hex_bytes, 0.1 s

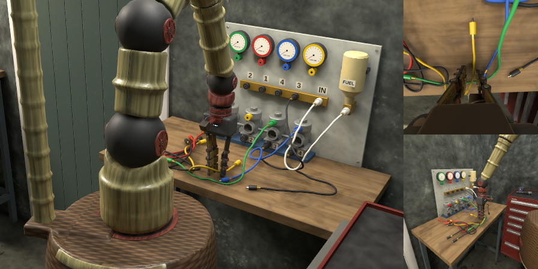R 73 716 1412, 0 100 -1, 84 0 -54, 23. Base. Camera 746, 1 39 92, 100 -3 0

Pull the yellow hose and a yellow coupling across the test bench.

7FF8007E2800800800D37800800800
